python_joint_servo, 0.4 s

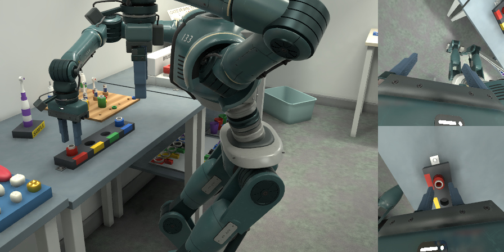R joints 96 5 -105 81 -82 76 14, 458 40 869, 0 0 -100, 87 -50 0, 37. L joints 31 122 4 126 136 -102 33, 233 346 1138, 0 0 -100, 0 -100 0, 110. Torso joints 346. Base. Camera 199 1117 1381, -7 -91 -40, -100 8 1
right.servo_j([1.668, 0.085, -1.840, 1.411, -1.431, 1.330, 0.248])
right.gripper.move(0.037)
left.servo_j([0.547, 2.126, 0.077, 2.199, 2.370, -1.772, 0.574])
left.gripper.move(0.110)
torso.move(0.346)
base.move(0.000, 0.000, 0.000)

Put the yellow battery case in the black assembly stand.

right.servo_j([1.721, 0.335, -1.834, 1.596, -1.434, 1.352, 0.124])
